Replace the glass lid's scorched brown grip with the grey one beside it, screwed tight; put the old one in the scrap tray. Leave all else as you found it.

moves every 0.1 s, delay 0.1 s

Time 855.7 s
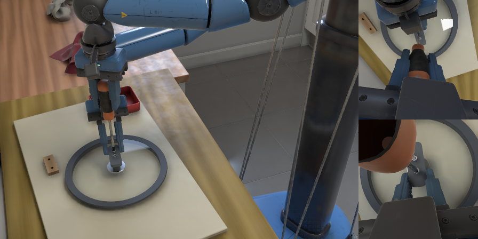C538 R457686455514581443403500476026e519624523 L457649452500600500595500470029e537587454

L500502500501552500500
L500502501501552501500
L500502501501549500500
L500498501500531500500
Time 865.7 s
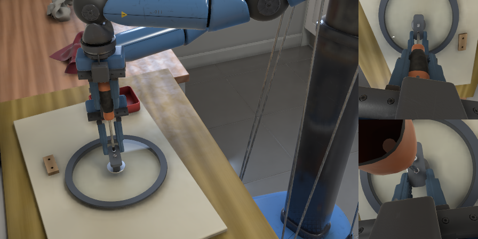C538 R457686455514581443403500476026e519624524 L457649453500600499400500501029e537587454

L499502499500552500500
L499502500500553500500
L499502500499553500500
L500502500500552501500
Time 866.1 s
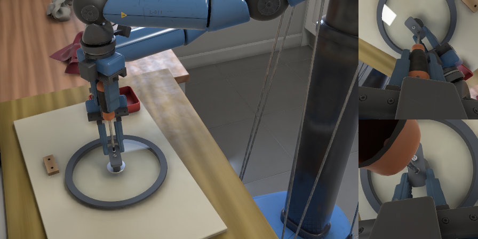C538 R457686455514581443403500476026e519624523 L457649453501600500430501571029e537586454

L500502499500552501500
L499502500500553501500
L499502500500552501500
L499502500500552501500
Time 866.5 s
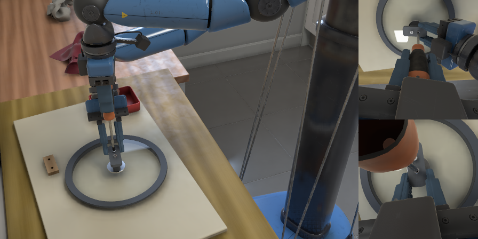C538 R457686455514581443403500476026e519624523 L457649453500600500501500600029e537587454

L499502500500553501500
L499502500500552501500
L499502500500552501500
L499502500500552501500
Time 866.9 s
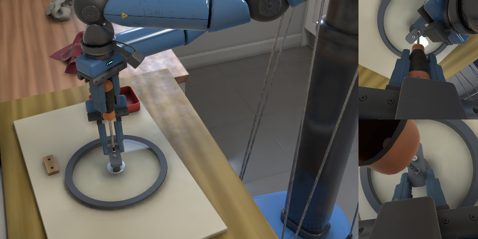C538 R457686455514581443403500476026e519624523 L457649452500600500571500570029e537587454

L499502500501552501500
L499502501501553501500
L499502501500553501500
L499502501500552501500
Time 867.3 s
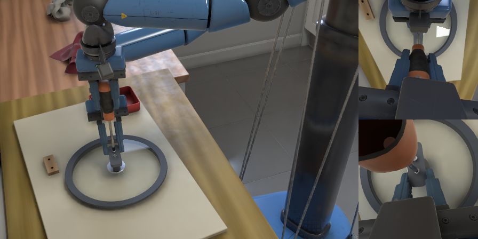C538 R457686455514581443403500476026e519624523 L457649452501600500600499499029e537586454

L499502501501552500500
L499502501501552500500
L500502501501552501500
L500502501501552501500
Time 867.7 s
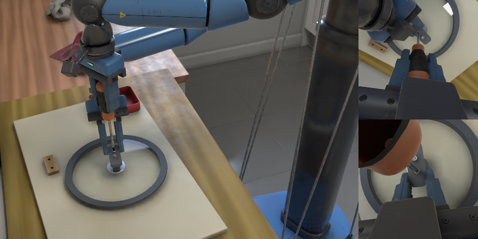C538 R457686455514581443403500476026e519624523 L457649452501600500570499428029e536585454

L500501501501548500500
L500498501501530500500
L500495500501507500500
L500494500501480500500
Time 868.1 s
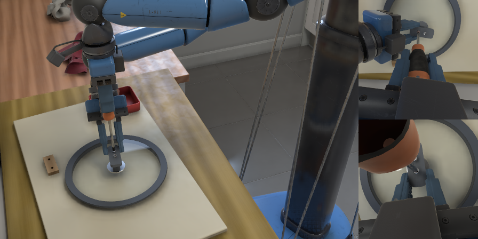C538 R457686455514581443403500476026e519624524 L457649452501600500522500402029e536586454

L500496500500459500500
L501499500500450500500
L500500500500449500500
L500500500500449500500
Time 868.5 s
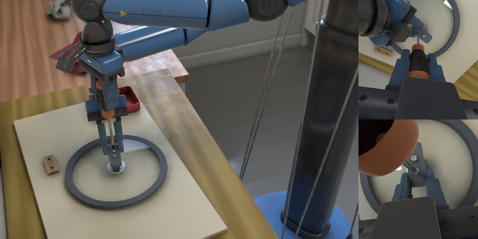C538 R457686455514581443403500476026e519624524 L457648452501600501573500432029e537586454

L500499500500449500500
L501499500500448500500
L500499500499448500500
L500499500500448500500
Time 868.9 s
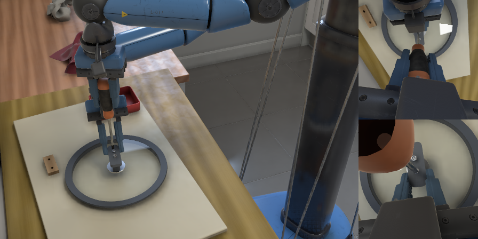C538 R457686455514581443403500476026e519624524 L457647452500600501600500504029e537587453

L500499501500449500500
L500499500500449500500
L500499500500448500500
L501500500500448500500
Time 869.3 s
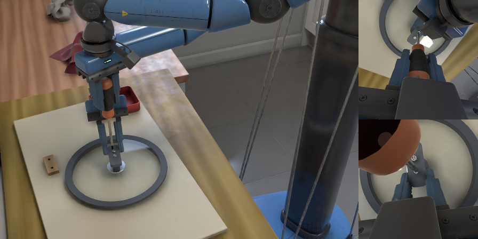C538 R457686455514581443403500476026e519624524 L457647453499600500568500573029e538588454

L501500500500449500500
L500499500500449500500
L500499500500448500500
L500499500500448500500
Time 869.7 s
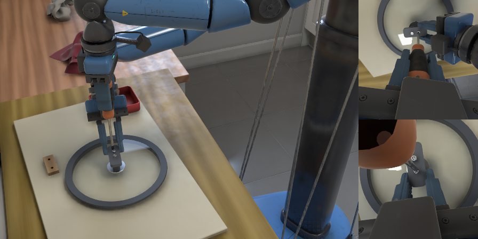C538 R457686455514581443403500476026e519624524 L457647452499600500497500600029e538588454

L501500500500449500500
L501499500500448500500
L500499500500448500500
L500499500500449500500
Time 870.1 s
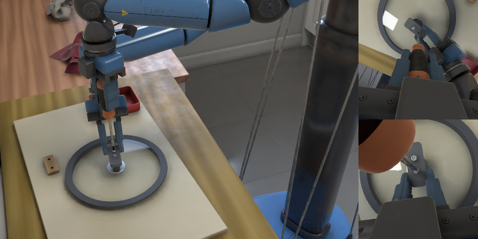C538 R457686455514581443403500476026e519624524 L457647452500600499427501568029e537588454

L500499500500449500500
L500499500500448501500
L500499500500452501500
L501500500500470500500
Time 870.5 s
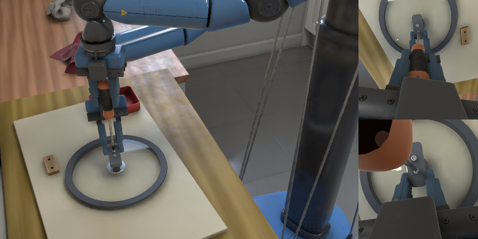C538 R457686455514581443403500476026e519624524 L457647452500600499400500497029e537587454

hold
hold
L500499500500500500500
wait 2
L500501500
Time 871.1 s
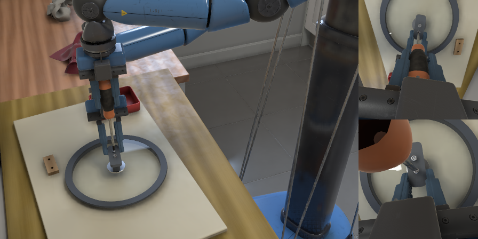C538 R457686455514581443403500476026e519624524 L457648452501600499402500480029e537587454

L499503500
L499505500
L500506500500503500500
L500505499500522500500
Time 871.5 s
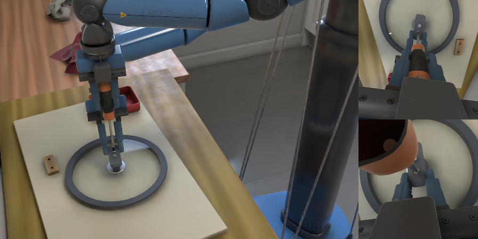C538 R457686455514581443403500476026e519624524 L457649453501600500402501480029e537586454

L500505499500543500500
L500505499500552501500
L500505500500554501500
L500505500500554501500
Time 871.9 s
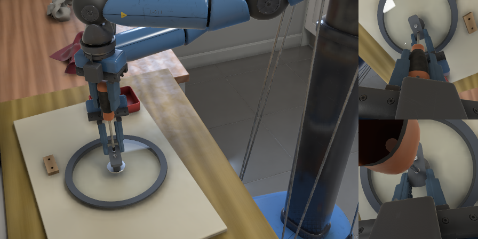C538 R457686455514581443403500476026e519624523 L457649452500600500409500541029e536586454

L500505500500554501500
L500505499500555501500
L499505500500555501500
L499505500500554501500
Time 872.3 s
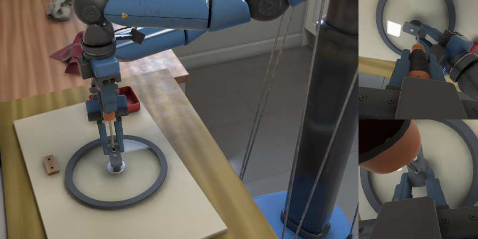C538 R457686455514581443403500476026e519624523 L457649452500600500468500595029e537587454

L499505500500554501500
L499505500500554501500
L499505500500554501500
L499505500500555501500
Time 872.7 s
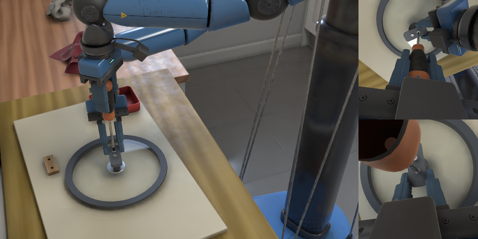C538 R457686455514581443403500476026e519624524 L457649452501600500546500589029e536586454

L500505500501555501500
L500505500501555501500
L500505500501556501500
L500505500501556501500
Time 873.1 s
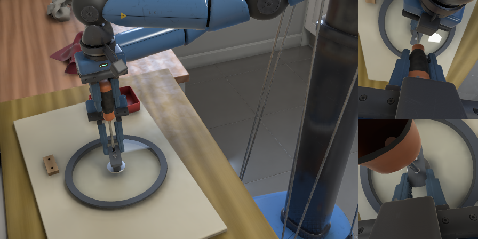C538 R457686455514581443403500476026e519624524 L457649452501600500596499528029e536586454

L500505501501556501500
L500505501501557501500
L500505501501553501500
R500500500 L500505501500534500500
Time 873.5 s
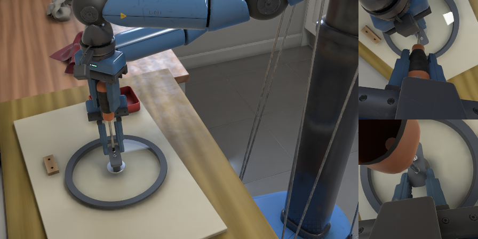C538 R457686455514581443403500477026e519624524 L457649452501600501587500451030e536586453

L500505500500515500500
hold
L501505500
hold
